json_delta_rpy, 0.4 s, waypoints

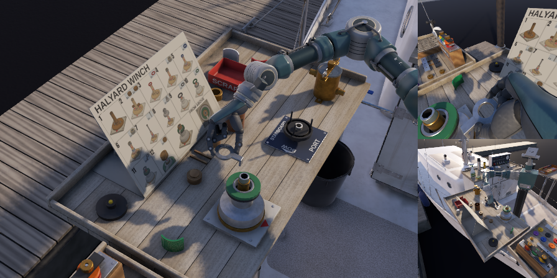R 586 -167 152, -8 66 -75, 99 13 1, 29, tips 14 16 124, 14 76 125, 7 45 63, -10 42 57, -22 41 52. Base. Camera 584 729 1094, 3 -70 -71, -100 -6 1

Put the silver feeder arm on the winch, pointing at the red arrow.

{"arm": {"position": {"x": -45.0, "y": 65.8, "z": 34.5}, "rotation": {"roll": 0.5, "pitch": 0.3, "yaw": 1.7}, "grip": 0.15, "thumb": {"thumb_x": 1.9, "thumb_y": 23.1, "thumb_z": -4.9}, "index": {"index_x": 3.4, "index_y": -23.8, "index_z": -5.8}, "middle": {"middle_x": 0.0, "middle_y": -0.1, "middle_z": -0.9}, "ring": {"ring_x": -0.2, "ring_y": 0.3, "ring_z": -0.1}, "little": {"little_x": 0.0, "little_y": 1.0, "little_z": -1.0}}, "base": {"forward": 0.1, "left": 0.1, "turn_left": 0.0}}
